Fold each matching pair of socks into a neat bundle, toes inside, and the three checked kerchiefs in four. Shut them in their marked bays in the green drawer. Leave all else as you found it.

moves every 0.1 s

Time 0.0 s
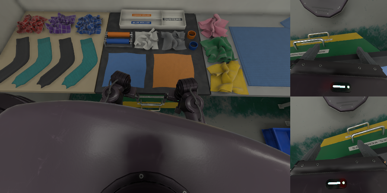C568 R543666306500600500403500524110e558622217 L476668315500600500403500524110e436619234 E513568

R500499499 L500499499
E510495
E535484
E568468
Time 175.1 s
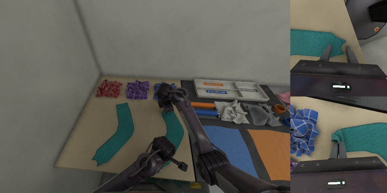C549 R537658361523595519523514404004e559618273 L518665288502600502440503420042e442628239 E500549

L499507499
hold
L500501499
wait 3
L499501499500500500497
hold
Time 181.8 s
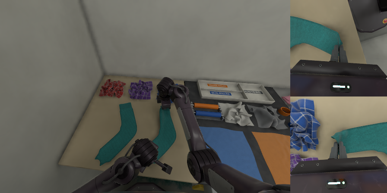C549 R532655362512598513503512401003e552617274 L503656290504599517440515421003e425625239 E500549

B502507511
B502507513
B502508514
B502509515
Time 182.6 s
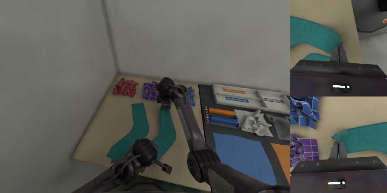C549 R532655362512598513503512401003e552617274 L503656290504599517440515421003e425625239 E500549

B503510517
B503510517
B502510517
B502510517
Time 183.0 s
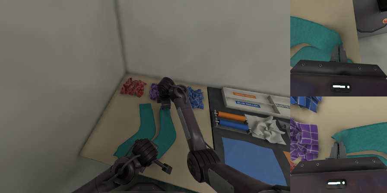C549 R532655362512598512502512401003e552617274 L503656290504599517440515421003e425625239 E500549

B502509516
R500499499 B502509515
B502508514
B502507513
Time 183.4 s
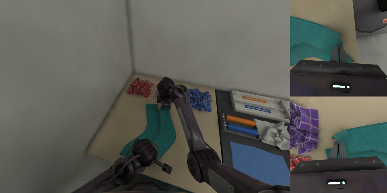C549 R532655362512598513502512401003e552617274 L503656290504599517440516421003e425625239 E500549

B502507512
B501506510
B501505508
B501504507
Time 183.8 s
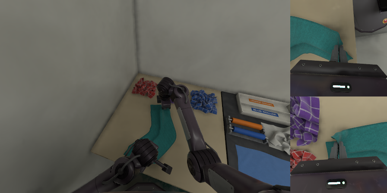C549 R532655363512598513502512401003e552617274 L503656290504599517440516421003e425625239 E500549

B501503506
B500502504
hold
hold
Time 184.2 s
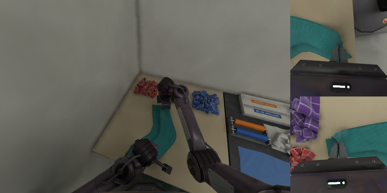C549 R532655362512598513502512401003e551617274 L503656290504599517440515421003e425625239 E500549

hold
hold
hold
hold
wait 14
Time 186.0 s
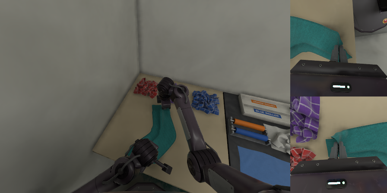C549 R532655362512598513502512401003e551617274 L503656290504599517440515421003e425625239 E500549

R497500501 L495500502499503500500
R493501503500499501500 L489501505498505499500
R491501504499499501500 L487501506497506499500
R491501503 L487501505497507500500
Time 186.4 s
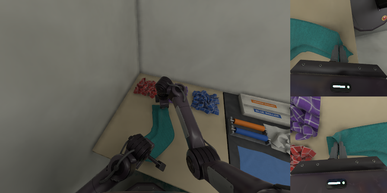C549 R529656364511599512503511401003e551615276 L499656293506599513434513426003e426626233 E500549

R492502503500500501500 L486501505498507500500
R492502504500499502500 L487500506498506499500
R492501504 L487501506497506499500
R492502503499500501500 L487502505497506500500
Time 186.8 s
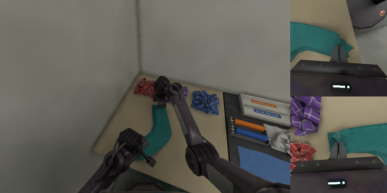C549 R526657366509599511504511401003e550614279 L493657295508599507427511432003e431626225 E500549

R494505502498501501500 L489506505498505501500
R496509502497502501500 L491509505499503501500
R496511502497503501500 L492511504500503501500
R496510501497503502500 L492511504500503502500
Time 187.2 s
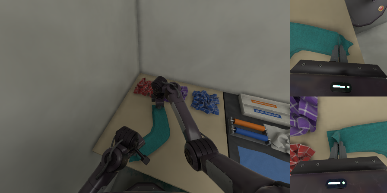C549 R524661367508599506500506400003e549611282 L489661298507600505424509436003e434626222 E500549

R496510501497503502500 L492511504500503502500
R497510501497503501500 L492510504499503501500
R498506500 L495506502
hold
